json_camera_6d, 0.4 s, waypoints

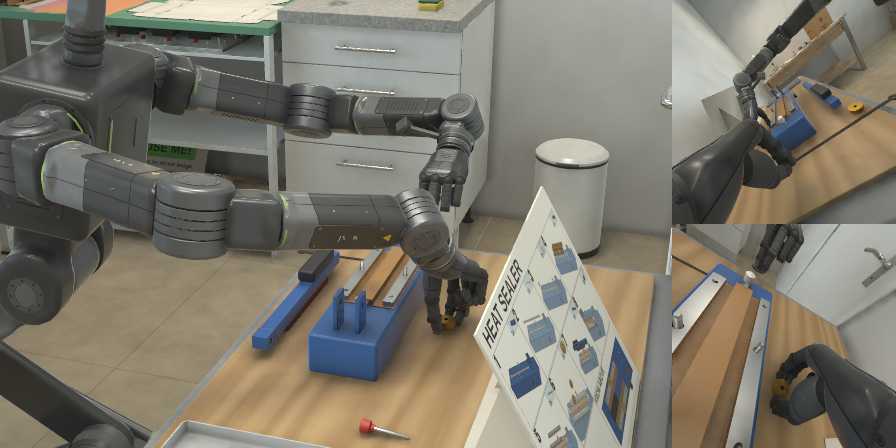R 164 142 1535, 1 92 39, 63 -30 71, 26, tips 15 25 125, 24 66 125, 6 65 125, -10 40 66, -22 39 59. L 158 1 1761, -12 99 3, 31 1 95, 0, tips 13 -42 124, 24 -47 125, 6 -53 125, -10 -42 60, -22 -41 54. Base. Camera 753, -1 -92 -39
{"right": {"position": [0.164, 0.142, 1.535], "rotation": [-0.776, -0.239, 0.584, 0.631, -0.305, 0.713], "gripper": 0.026, "thumb": [0.015, 0.025, 0.125], "index": [0.024, 0.066, 0.125], "middle": [0.006, 0.065, 0.125], "ring": [-0.010, 0.040, 0.066], "little": [-0.022, 0.039, 0.059]}, "left": {"position": [0.158, 0.001, 1.761], "rotation": [-0.945, -0.123, 0.304, 0.305, 0.007, 0.952], "gripper": 0.000, "thumb": [0.013, -0.042, 0.124], "index": [0.024, -0.047, 0.125], "middle": [0.006, -0.053, 0.125], "ring": [-0.010, -0.042, 0.060], "little": [-0.022, -0.041, 0.054]}, "base": [0.000, 0.000, 0.000]}

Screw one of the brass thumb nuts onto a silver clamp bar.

{"right": {"position": [0.165, 0.143, 1.536], "rotation": [-0.776, -0.240, 0.583, 0.631, -0.306, 0.713], "gripper": 0.007, "thumb": [0.015, 0.030, 0.124], "index": [0.024, 0.063, 0.125], "middle": [0.006, 0.061, 0.125], "ring": [-0.010, 0.040, 0.066], "little": [-0.021, 0.039, 0.059]}, "left": {"position": [0.159, 0.001, 1.761], "rotation": [-0.945, -0.124, 0.304, 0.305, 0.007, 0.952], "gripper": 0.000, "thumb": [0.014, -0.046, 0.123], "index": [0.024, -0.049, 0.125], "middle": [0.006, -0.052, 0.124], "ring": [-0.010, -0.041, 0.059], "little": [-0.021, -0.041, 0.054]}, "base": [0.000, 0.000, 0.000]}
